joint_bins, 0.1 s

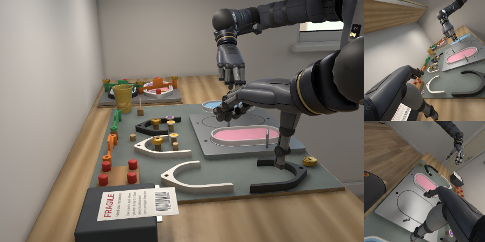R joints 74 51 -78 114 99 -61 -32, 435 -98 103, 1 0 -100, 0 100 0, 96, tips 15 -12 123, 23 102 125, 7 106 125, -10 40 66, -22 39 60. L joints 39 76 -37 87 135 -62 -71, 519 369 150, 19 -36 -91, -43 81 -41, 96, tips 15 12 123, 21 -106 124, 4 -106 125, -13 -107 122, -28 -104 102. Torso joints 640. Base. Camera 682 869 360, -8 -94 -33, -99 10 -3

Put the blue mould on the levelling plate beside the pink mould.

126 140 131 128 138 125 114 255 128 128 128 128 128 128 128 128 128 128 128 128 128 128 128 128 128 128 128 128 128 128 255 128 128 128 128 128 128 128 128 128 128 128 128 128 128 128 128 128 128 128
